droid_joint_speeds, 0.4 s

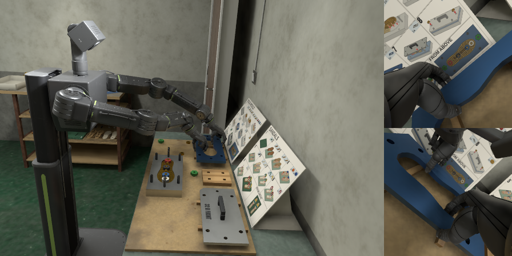R joints 73 -12 -93 48 41 -64 73, 617 133 56, 0 0 -100, 100 0 0, 29, tips 12 18 105, 20 60 105, 6 60 105, -9 35 47, -18 35 43. L joints 85 24 -115 46 85 -34 35, 728 230 58, -1 0 -100, -100 0 1, 42, tips 12 -11 104, 20 -65 105, 5 -65 105, -8 -34 48, -18 -34 44. Torso joints 742. Base. Camera 512 -1250 714, 4 93 -36, 100 -2 6

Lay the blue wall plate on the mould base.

[0.39, 0.68, -0.16, 1.28, 0.24, -0.38, 0.45, 0.82, 0.000, 0.000, 0.000, 0.000, 0.000, 0.000, 0.000, 0.000, 0.000, 0.000, 0.000, 0.000, 0.000, 0.000, 0.000, 0.46, 0.14, -0.15, 0.99, -0.50, -0.35, 0.94, 0.67, 0.000, 0.000, 0.000, 0.000, 0.000, 0.000, 0.000, 0.000, 0.000, 0.000, 0.000, 0.000, 0.000, 0.000, 0.000, 0.000, 0.000, 0.000, 0.000]
